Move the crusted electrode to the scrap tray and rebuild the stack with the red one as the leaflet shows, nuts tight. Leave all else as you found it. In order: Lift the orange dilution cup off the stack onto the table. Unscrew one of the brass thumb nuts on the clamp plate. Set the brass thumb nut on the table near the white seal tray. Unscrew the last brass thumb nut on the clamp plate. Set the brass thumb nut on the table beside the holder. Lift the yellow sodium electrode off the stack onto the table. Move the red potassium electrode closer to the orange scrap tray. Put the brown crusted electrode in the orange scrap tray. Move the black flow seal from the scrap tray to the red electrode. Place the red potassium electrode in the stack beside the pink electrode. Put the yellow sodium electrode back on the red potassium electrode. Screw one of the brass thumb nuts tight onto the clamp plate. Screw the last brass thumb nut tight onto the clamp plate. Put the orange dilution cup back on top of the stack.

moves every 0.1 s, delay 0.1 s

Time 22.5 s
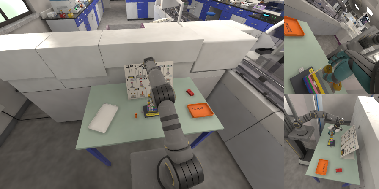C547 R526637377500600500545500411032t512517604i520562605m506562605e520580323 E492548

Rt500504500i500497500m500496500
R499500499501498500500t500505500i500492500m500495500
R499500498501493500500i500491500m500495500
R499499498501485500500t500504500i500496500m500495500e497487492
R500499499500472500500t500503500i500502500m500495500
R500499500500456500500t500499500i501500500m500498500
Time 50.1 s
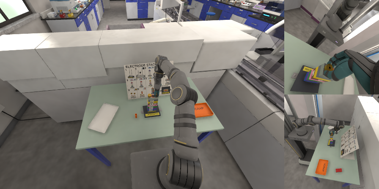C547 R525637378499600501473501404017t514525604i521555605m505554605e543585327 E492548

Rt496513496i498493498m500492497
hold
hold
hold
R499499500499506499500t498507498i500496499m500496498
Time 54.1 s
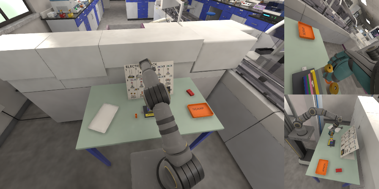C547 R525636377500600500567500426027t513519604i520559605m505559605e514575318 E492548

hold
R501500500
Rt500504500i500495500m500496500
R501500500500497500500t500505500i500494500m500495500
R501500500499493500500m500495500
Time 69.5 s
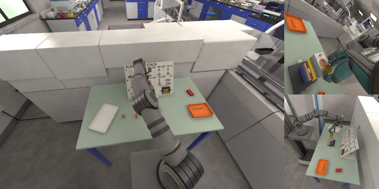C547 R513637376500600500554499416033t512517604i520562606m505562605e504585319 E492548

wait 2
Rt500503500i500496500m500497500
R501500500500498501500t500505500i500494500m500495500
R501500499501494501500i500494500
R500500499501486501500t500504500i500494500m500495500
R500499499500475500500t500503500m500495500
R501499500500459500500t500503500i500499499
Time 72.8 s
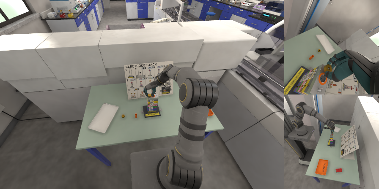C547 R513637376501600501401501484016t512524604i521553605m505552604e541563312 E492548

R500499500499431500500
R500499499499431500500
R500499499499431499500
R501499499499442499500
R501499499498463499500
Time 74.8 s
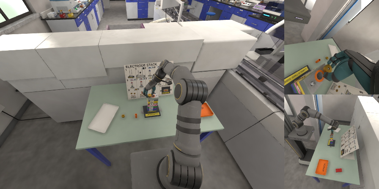C547 R513637376501600500402501480025t513520604i521559606m505557605e541560309 E492548

R502499500500570500500
R502499500500569500500i499500500
R502500499500565500500m500501500
R502500499500558500500
R502500499500551500500
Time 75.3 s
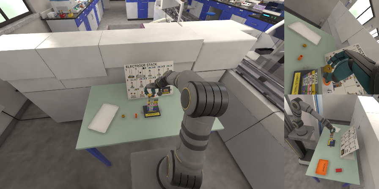C547 R513637376501600499425501566026t513520604i521559606m505558605e537550294 E492548

R501499500501545500500
R500499500501540499500
R499499500501536499500
R499499501501534500500
R500500501501537500500
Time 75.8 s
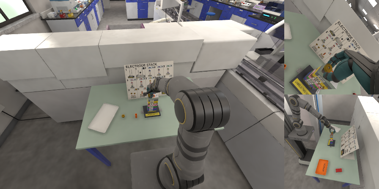C547 R514637375500600499483501599026t513520604i520559606m505559605e530547285 E492548

R500500501500543499500e462506496
R501499502500550499500
R501497502501558498500
R501497502501564498500
R500498501500568498500
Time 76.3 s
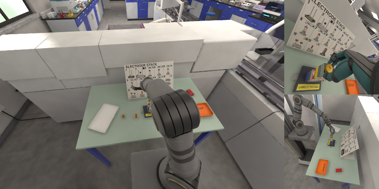C547 R514637375498600499547502588026t513520604i520559606m505559605e515550284 E492548

R499499500500569499500
R499501499500569499500
R499501499499569499500
R499501500499569500500
R499501500499569500500
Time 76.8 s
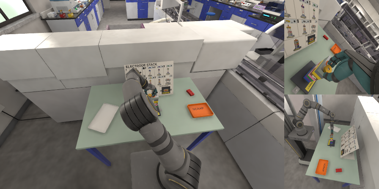C547 R514636376500600501600500496027t513520604i520559606m505559605e496569301 E492548

R499502500499569501500
R500502499498567501500
R501501499498550501500
R501500499498528501500
hold
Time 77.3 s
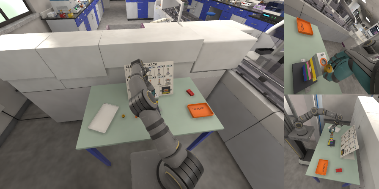C547 R513637375501600501558500418027t513520604i520559606m505559605e503584317 E492548

hold
hold
Rt500501500i500497500m500499500
R501500501500498500500t500504500i500494500m500495500
R501500501500496500500
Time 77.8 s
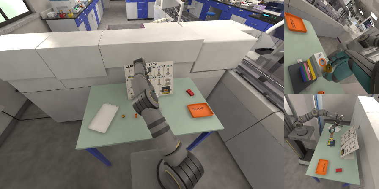C547 R513637375500600500554500416025t513520604i520558606m505558605e504584318 E492548

R501500501499488500500t500504500m500495500
R501499500499480501500t500502500m500499500
R501499500500463501500t500504499i499495498m500499499
R501500500500448500500t500510497i498492497m500496498
R501499500501437500500t501514496i498490497m500494497
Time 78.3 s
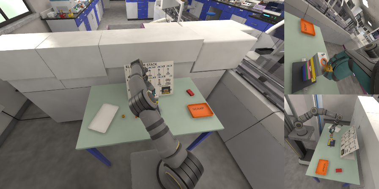C547 R513637375499600500576501436019t513523604i520555606m505554605e501581315 E492548

R501499500500432499500
R501499500500431500500
R501499500500430499500
R501499500500430500500
R501499500500431500500
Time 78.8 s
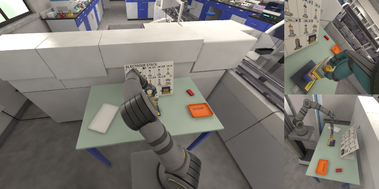C547 R514637376500600499592500540017t513524604i520554605m505553604e501560291 E492548

R501499500500431500500
R501500500500432500500
R501500500500440501500
R501500500500451501500
R501499500501459501500
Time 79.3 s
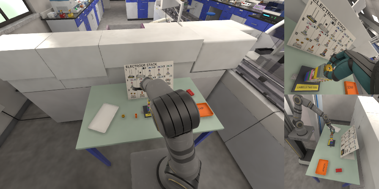C547 R513637376501600499522501598017t513524604i520554606m505553604e520549284 E492548

R501499500501463500500
R502499501500465500500
R502499501500466500500
R501499501499466501500
R501500501500464501500
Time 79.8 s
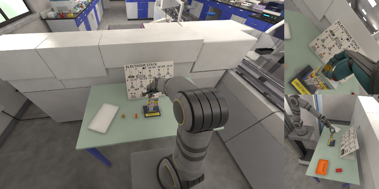C547 R514637376502600500474501597017t513525604i520555606m505553604e530547285 E492548

R500500501499454502500
R500499501499443502500
R500499502499435502500
R500499502500432502500
R500499501500431502500
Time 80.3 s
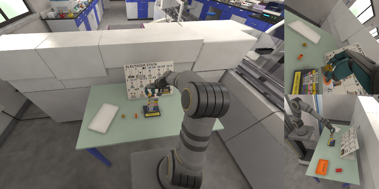C547 R513637376502600500414502551017t513524604i520555606m505553604e538551295 E492548

R500499501499431502500
R500499501498431501500
R500500501498431501500
R500500500499431501500t499513496i499490497m500496499
R500500500499431501500
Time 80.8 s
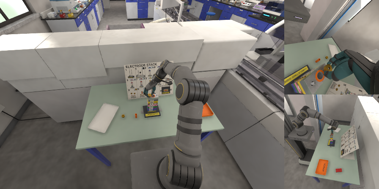C547 R513637376500600501412501452017t514524604i520555606m505553604e542565314 E492548

R500500500499431500500
R500500500499435499500
R500500500499455499500
R500499500499477500500
R501500500499493500500
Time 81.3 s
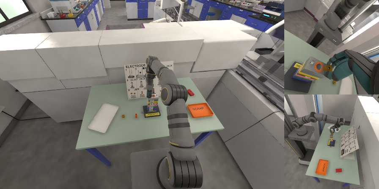C547 R513637376500600501483501401017t513525604i521554606m505553605e532582326 E492548

hold
hold
R500500500500502500500t500510497i498493498m500497499
R500500500500512500500t500503499i499498499m500499499
R500500500500525500500t500499500i500501500m500501500e509489495
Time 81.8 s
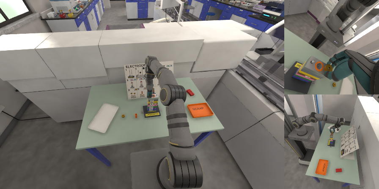C547 R513637376500600500483500401017t513524604i521554606m505553605e532583326 E492548

R501500501500542500500t500499500i500501500m500501500
R501500501500556500500t500498500i500502500m500502500
R502499501500565501500t501498500i500503500m500503500
R502499500500569501500t501497500i500503500m500503500
R502499500500569501500
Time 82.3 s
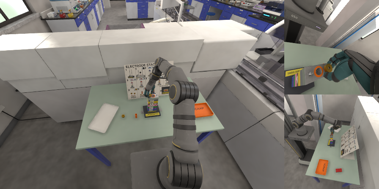C547 R513637376500600501417501444024t513521604i521558606m505557605e540570318 E492548

R501499500500570501500t500499500i500502500m500502500
R501499500500569501500
R502499499500570500500i499500499
R502499499500569500500
R502499499500568500500
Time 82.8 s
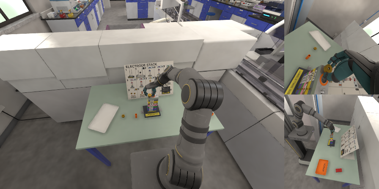C547 R513637376501600500406501533027t513520604i520559605m505559605e541556303 E492548

R502500499500561500500
R502500499500554500500i500500501
R501500500501548499500
R500499500501542499500
R498499501501538500500e475498487
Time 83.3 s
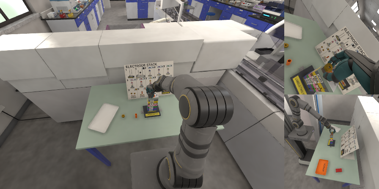C547 R514637375501600499469501595027t513520604i520559606m505559605e533548287 E492548

R499499501501535500500
R499499501501535500500
R500499501500541499500
R501498501500549498500
R501498502501558498500
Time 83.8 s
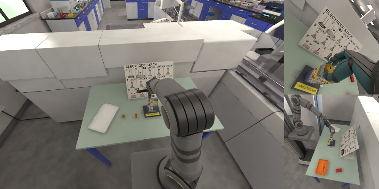C547 R513637375498600498519502598026t513520604i520559606m505559605e523548284 E492548

R501497502501564497500
R500498502501567498500
R500499500500568498500
R500500500499569498500
R499500499499569499500m500500501
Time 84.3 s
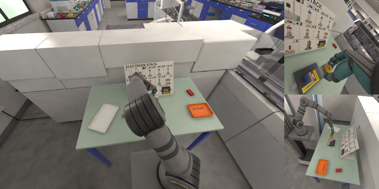C547 R514636376499600500591501541027t513520604i520559606m505559605e502558289 E492548

R499501500499569500500
R499501500499569500500
R500501500498569500500
R500501500498568500500
R500500499498554500500
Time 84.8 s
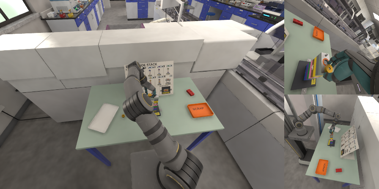C547 R513637376500600501576501435027t513520604i520559606m505559606e499580313 E492548

R501500499498532501500
hold
hold
hold
Rt500503501i500495500m500496500
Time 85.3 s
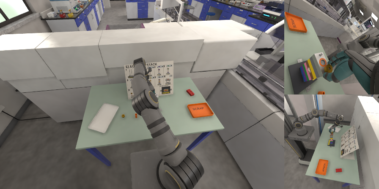C547 R513637376499600500555500416027t513520604i520559606m505559606e504585318 E492548

R500499499500498500500t500504501i500493500m500494500
R499499499500494499500t500504500
R499499499500486499500i500497499m500499499
R500500500500475500500t500508497i499495498m500498498
R501500500500459500500t501513496i499492497m500495497
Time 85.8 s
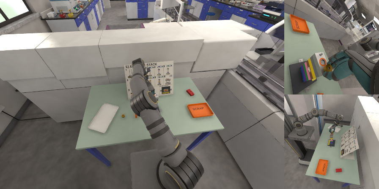C547 R513637375500600500563500422019t513523605i520555606m505554605e502584317 E492548

R501499500500444500500t501514496i498491497m500494498
R501498500500435500500i498490497
R501498500500431500500
R501498500500430500500
R501499500501430499500
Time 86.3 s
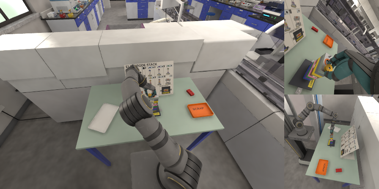C547 R514637375499600499600501505017t513524604i520555605m505553605e496567297 E492548

R501499500501430499500
R501499500500430500500
R500499501500431500500
R500499501500434501500
R500499500500443501500
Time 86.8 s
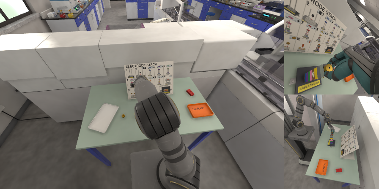C547 R514637375501600499555500583017t513524604i520554605m505553605e509553285 E492548

R500499500500453500500
R499499500500461500500
R500499500500464500500
R500499500500465501500
R500499500500465501500
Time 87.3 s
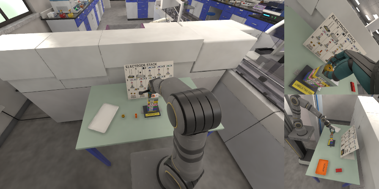C547 R514637375501600499491501600017t512525604i520555605m505553605e526548284 E492548

R500499500500466501500
R499499500500461501500
R499499500499451502500
R499499501499440502500
R499499501499433502500
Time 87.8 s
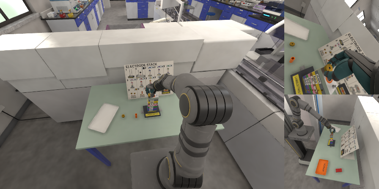C547 R514637376502600500429501571017t512525604i520555606m505553605e536550292 E492548

R499498500500431502500
R499499500499431502500
R499499500499431501500
R499499500499431501500
R499499499500431500500
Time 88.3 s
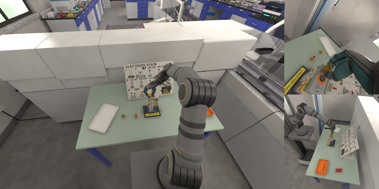C547 R513636376500600501403500475017t513524604i520554605m505552605e541563312 E492548

R500499499500432500500
R500499499500432500500
R500499499499432500500
R500499499499440500500
R500499500499461499500
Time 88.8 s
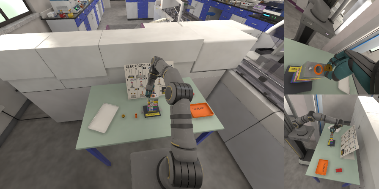C547 R513636375499600500469500405017t513524604i520554605m505552605e534581325 E492548

hold
Rt501512497i500493498
Rt501513496i500492498
Rm500495498
R501499500500504500500t501508498i499495499m500497499
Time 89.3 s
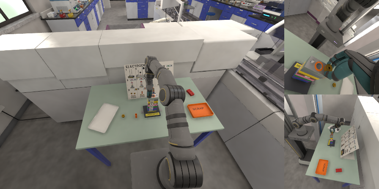C547 R513636376500600500484500401017t513524604i521555606m505552605e531583326 E492548

R501499500500515500500t500501500i499499500m500499500
R501499500500530500500t500499500i499501500m500501500
R501500500501547500500t500498500i499501500m500502500
R501500500501559501500t501498500i500502500m500502500e523463478
R501499500500567501500t501497500i500503500m500503500
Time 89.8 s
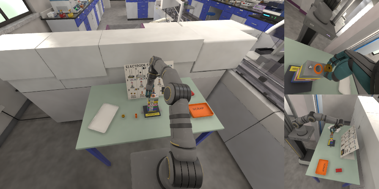C547 R513637376500600500441501419021t512521604i520556606m505555605e537576323 E492548

R501499500500569501500t501497500i500503500
R501499500500570501500
R502499500500570500500t500499500m500502500
R502499500500570500500m500502500
R502499500500570500500t500501500m500502500
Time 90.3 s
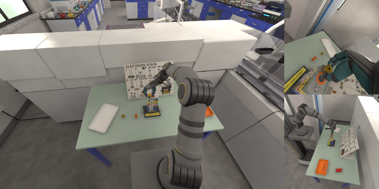C547 R513636376500600500400500498027t513519604i520559606m505557605e541561310 E492548

R502500499500569500500
R502500499501566500500
R502500499501558500500
R501499499501550500500
R501499500500544500500
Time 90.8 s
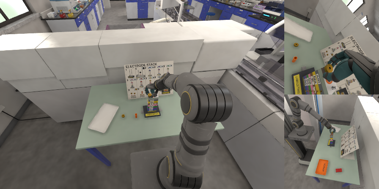C547 R514637376500600500442501581027t513520604i520559606m505559605e536549291 E492548

R499499500500539500500
R499499501501536500500
R499500500501534500500
R500499501501535500500e471501494
R500500501500541499500
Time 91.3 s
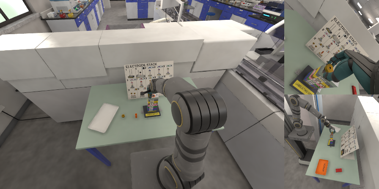C547 R513637375499600499500501600027t513520604i520559606m505559605e527547284 E492548

R500498502500548499500
R501498502501556498500
R501498501501562498500
R501498500501567498500
R500499500500569499500
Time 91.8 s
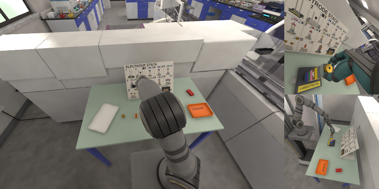C547 R514636376499600500573500568027t513520604i520559606m505559605e507554286 E492548

R499500500500569499500
R499502500499569500500
R498502499499569500500
R499502499499569501500
R499502499499569501500
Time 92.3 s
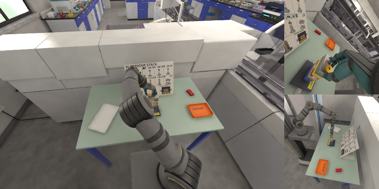C547 R513636376500600501598500483027t513520604i520559606m505559605e496568299 E492548

R500502500498569501500
R501501500498557501500
R501501499498535501500
hold
hold
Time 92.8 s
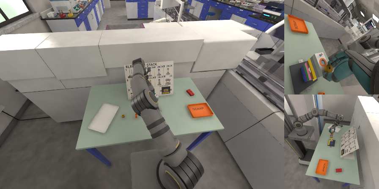C547 R513637375501600500555500416027t513520604i520559606m505559605e503584318 E492548

hold
hold
R501500501499499501500t500505500i500493499m500495500
R501499501499497501500
R502499501499491501500t500505500m500495500
R501499500500483501500t500502499i500498499m500500499
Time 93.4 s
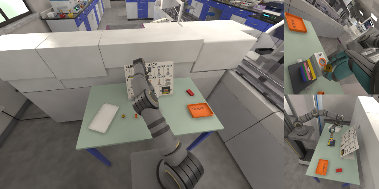C547 R513637375500600499555500417020t513523605i520556606m505556605e504585318 E492548

R501500500500469500500t501508498i499495499m500499499
R501500500501453500500t501513496i499493498m500496498
R501499500500440500500t501513496i499492498
R502499500500433500500t501513496i499491497m500494498
R502499500500431499500
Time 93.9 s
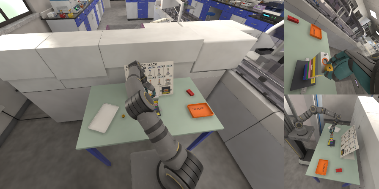C547 R513637375499600499589500454017t513525604i520555605m505554604e498576309 E492548

R502499500500430499500
R501498500500431500500t502514496i499492498
R501499501500431500500
R501499501500431500500
R501499501500431500500
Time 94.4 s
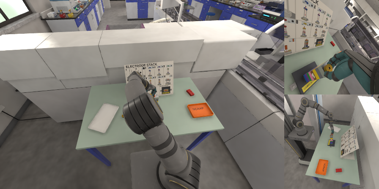C547 R514637375501600499585500552017t512524604i520554605m506553604e503558289 E492548

R500499501500437501500
R500499501500447501500
R500499501501457501500
R500499501501462501500t502512497m499497499
R501499501500464501500t502509498i499493499m500498500
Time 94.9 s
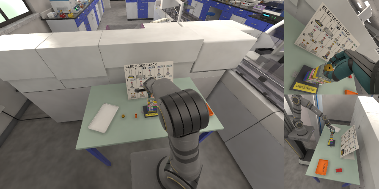C547 R513637376501600499508501600017t512525604i521555605m505553604e525548284 E492548

R501499501500465500500t503509498
R501499501500465500500t503510497i498493498
R500499501500464500500t502512496i498492497m500497498
R499500501500455501500t501513496i498491497m500496498
R499499501500444501500t501513496i499490497
